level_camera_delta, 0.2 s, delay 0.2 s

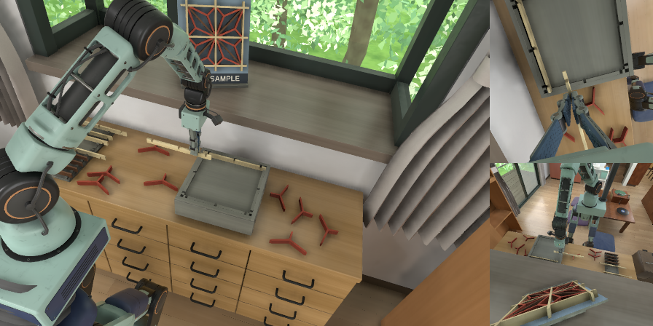R -82 778 855, 0 100 2, -25 2 -97, 5. Base. Camera 934, 8 69 72, 99 -12 0

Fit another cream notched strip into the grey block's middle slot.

R591491452499500500495 B500500500
